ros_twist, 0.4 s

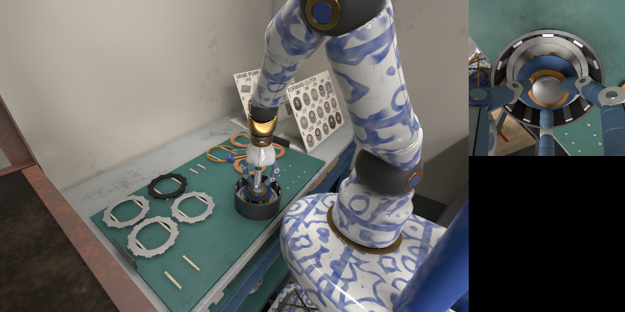R 353 13 96, 1 0 -100, 50 -86 1, 42, tips 0 -29 146, 25 14 146, -25 14 146. Base. Camera 40 482 562, 55 -63 -54, -76 -65 -1

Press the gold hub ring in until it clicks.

twist: {linear: {x: 0.000, y: -0.001, z: -0.008}, angular: {x: 0.00, y: 0.00, z: 0.00}}
gripper: {position: 0.041}
thumb: {thumb_x: 0.000, thumb_y: 0.000, thumb_z: 0.001}
index: {index_x: -0.002, index_y: -0.001, index_z: 0.001}
middle: {middle_x: 0.002, middle_y: 0.000, middle_z: 0.001}
cmd_vel: {linear: {x: 0.000, y: 0.000}, angular: {z: 0.000}}
